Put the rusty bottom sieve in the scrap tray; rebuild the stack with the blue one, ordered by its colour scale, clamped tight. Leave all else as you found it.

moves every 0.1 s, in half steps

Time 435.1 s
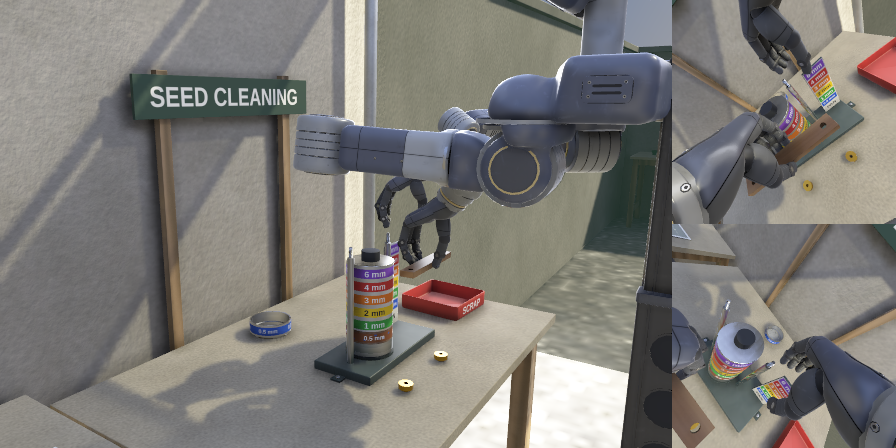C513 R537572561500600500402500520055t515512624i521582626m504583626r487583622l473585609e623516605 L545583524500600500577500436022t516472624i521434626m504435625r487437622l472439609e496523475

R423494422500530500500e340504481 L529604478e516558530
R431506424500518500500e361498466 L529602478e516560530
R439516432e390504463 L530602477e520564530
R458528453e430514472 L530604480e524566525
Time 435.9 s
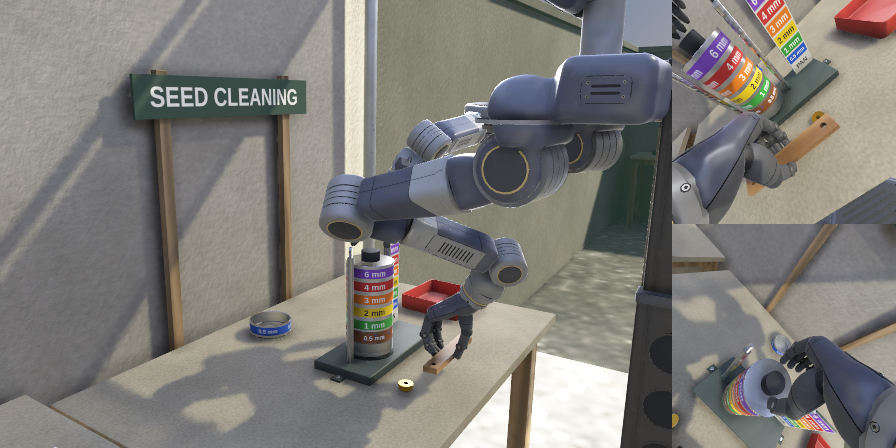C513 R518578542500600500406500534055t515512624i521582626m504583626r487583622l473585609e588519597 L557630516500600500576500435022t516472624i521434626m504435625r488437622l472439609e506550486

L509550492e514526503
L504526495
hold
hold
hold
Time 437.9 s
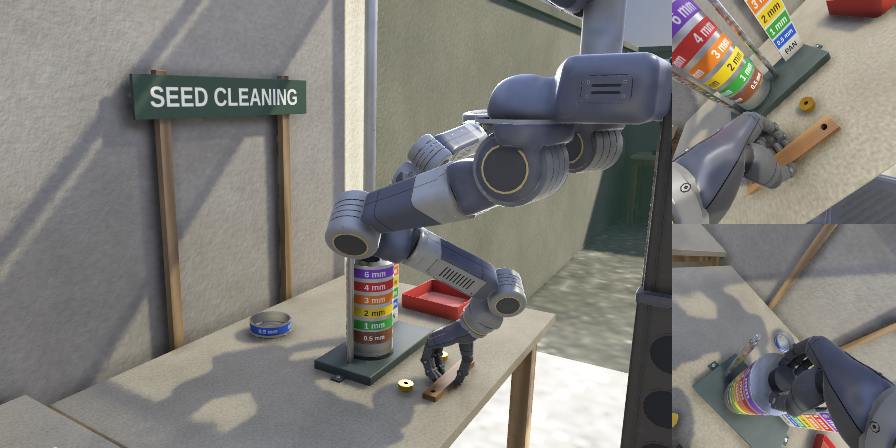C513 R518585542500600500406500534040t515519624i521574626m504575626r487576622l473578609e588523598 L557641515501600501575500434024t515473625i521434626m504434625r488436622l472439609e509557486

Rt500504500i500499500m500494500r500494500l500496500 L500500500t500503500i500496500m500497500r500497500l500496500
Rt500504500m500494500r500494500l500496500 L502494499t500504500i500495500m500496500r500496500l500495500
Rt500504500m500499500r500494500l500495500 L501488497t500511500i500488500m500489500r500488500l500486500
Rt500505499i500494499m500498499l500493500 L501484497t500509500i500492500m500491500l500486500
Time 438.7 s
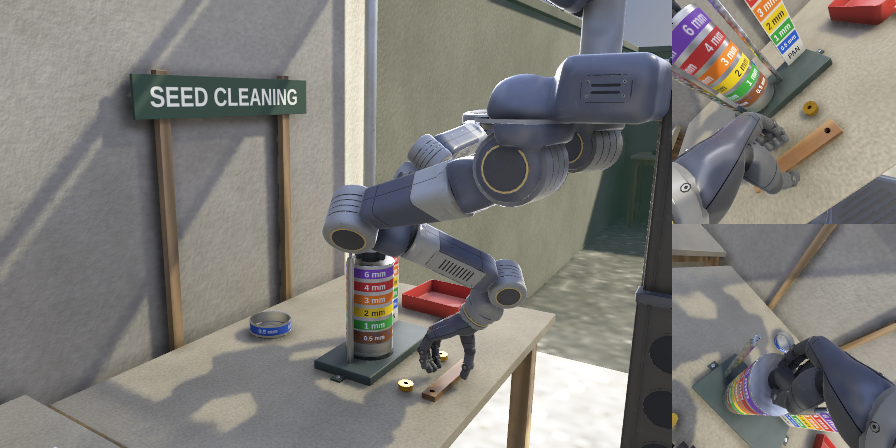C513 R518585542500600500406500534032t515525624i521572626m503572626r487566622l473567609e588523598 L557637515501600501575500434046t515484625i521423626m504423625r488422622l472421609e508555486

L500480500
R501494497t501517495 L501478497
R501490497 L501478497e495484503
R502482499 L502478499
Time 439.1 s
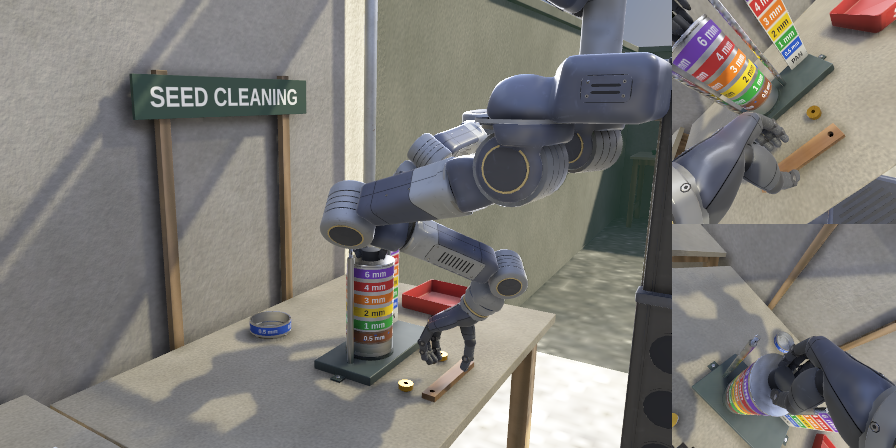C513 R518584542500600500406500534032t515524624i521572626m503571626r487566622l473567609e588523597 L557632515501600501575500434046t515484625i521423626m504423625r488422622l473420609e507552486

R502472499e501482497 L503476501500502500500
R502466499e501478497 L502474499
R504464495t502521494i500486496m501493497e501480497 L501472497500502500500
R520472484t502523493i500485496m501492497e501484497 L502472499
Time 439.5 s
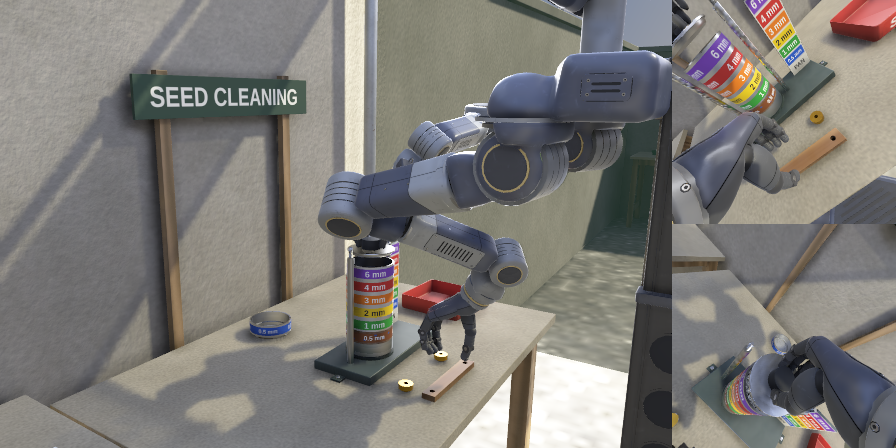C513 R519578542500600500406500534032t515524624i521571626m503571626r487566622l473567609e589519597 L557627515501600501575500433046t515484625i521423626m504423625r488422622l473420609e506549486

R540480470t502526492i499484496m501491497e502484499 L502472499500502500500t500504500i500496500m500496500r500496500l500496500
R563488457e494490495 L501468497t500512500i500488500m500488500r500487500l500491500
R580494448e488492493 L502464499501502502500t500520500i500480500m500480500r500480500l500485497
R592504457e496496498 L502462499501504502500t500525498i500479499m500475500r500477499l500483494
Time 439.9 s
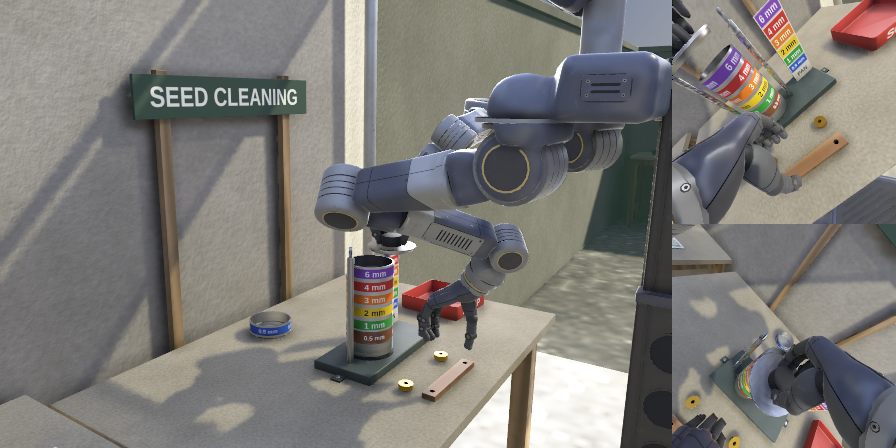C513 R531575534499600500406499534032t515524624i521571626m504571625r487566622l473567609e588516596 L557620516501600501574500432069t515495625i521411626m504411626r488410622l472410609e504545486

R592516483e516500506 L502458499500504500500t500524494i500477494m500476496r500478496l500481490
R579530524e558510528 L501450497498504501500r500484496
R565540560501498497500e604518543 L502438499498504501500
R556544575499496498500e641520544 L501418502500504500500t500503499l499496497
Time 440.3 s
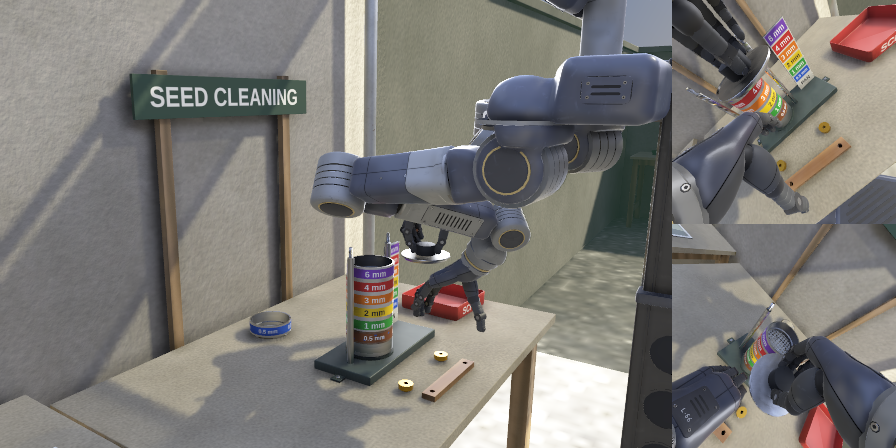C513 R546580535499600500406499534032t515524624i521571626m504571625r487566622l473567609e599518602 L557611515500600501572500430096t515517620i521389621m504388622r488388619l473392600e502539486

R552546580500494500500e660514529 L496402505500506500500
R551546579500494500500e669506511 L480400516498508501500
R550544577500494500500e667498490 L460410530498508501500l499497498
R548544578500494500500e651490470 L438432544500508500500
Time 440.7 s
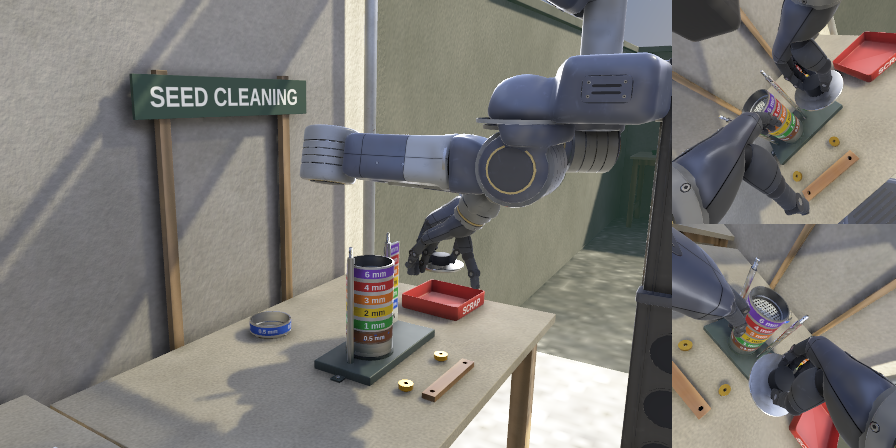C513 R559591555500600500404500529032t515524624i521571626m504571625r487566622l473567609e635520605 L553588520500600500568500426096t515519620i521388620m504387622r488387618l472392600e497525478

R550548577502494499500e628480461 L423454557500508500500
R554552569500494500500e609482455 L412474562500506500500l500499499
R559556562500494500500e591488455 L410490564
R565562550500494500500e573498458 L414500559
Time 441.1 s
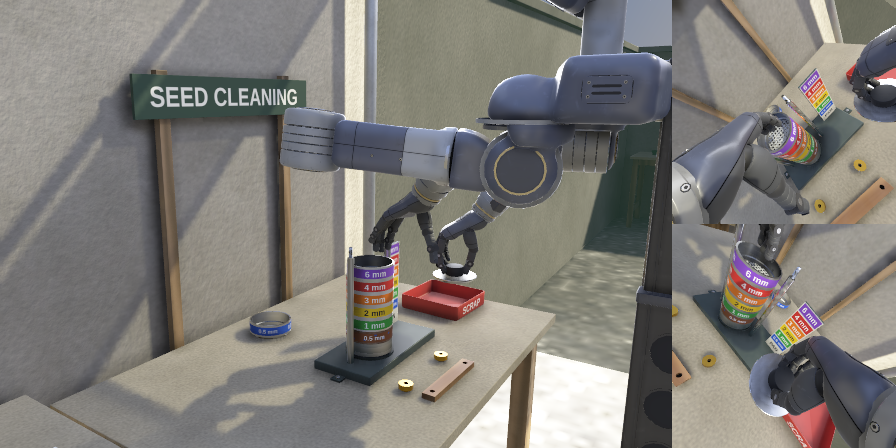C513 R569601569500600499403500525032t515524624i521571626m504571625r487566622l473567609e660517595 L537582531500600499565499424096t515519620i521388620m504387622r488387618l472389598e491520463

R569564540500494500500e561502461 L421504554
R569566538500494500500 L436506541
R567568534500494500500 L454506529
R558570528500494500500 L477504513
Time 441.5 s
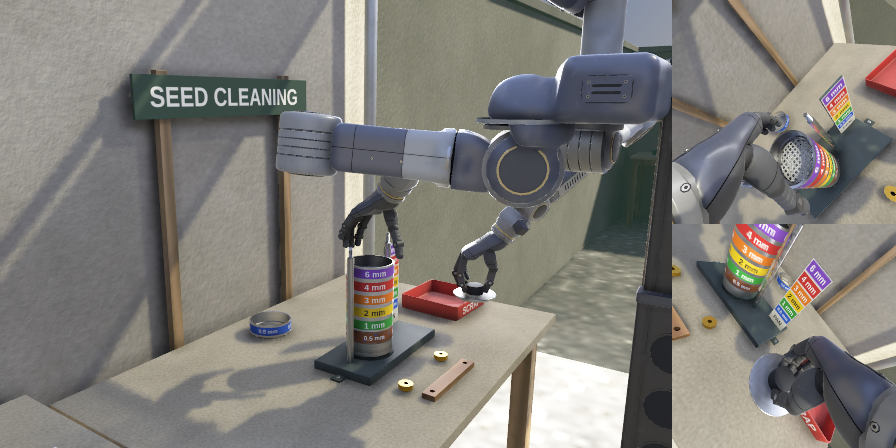C513 R586618580500600500402500520032t515524624i521571626m504571625r487566622l473567609e672519587 L520583543500600500565499424096t515519620i521388620m504387622r488387618l472389598e491521459

R546568522500494500500
R528560512 L501500497
R512546504
R504524499
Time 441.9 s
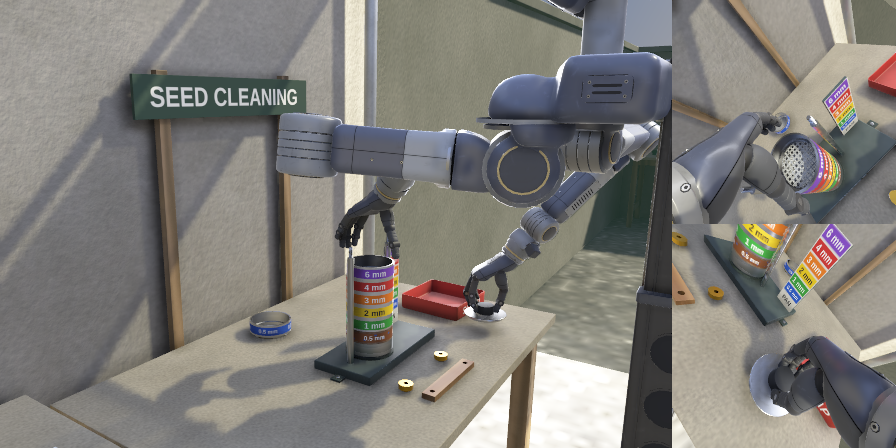C513 R592631583500600499401500517032t515524624i521571626m504571625r487566622l473567609e675527585 L519583544500600500565500424096t515519620i521388620m504387622r488387618l472389598e490522459

hold
hold
hold
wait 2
R499496498
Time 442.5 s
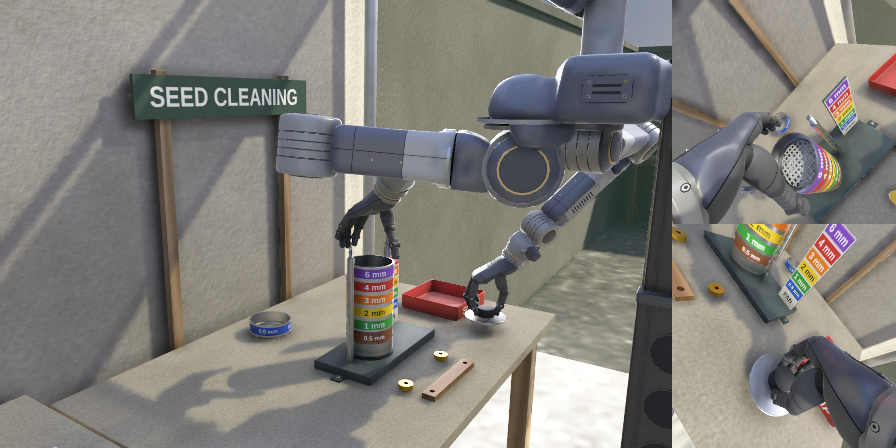C513 R593633583500600499402500517032t515524624i521571626m504571625r487566622l473567609e675528585 L519583544500600500565500424096t515519620i521388620m504387622r488387618l472389598e490522459

hold
R498498497
hold
hold
hold
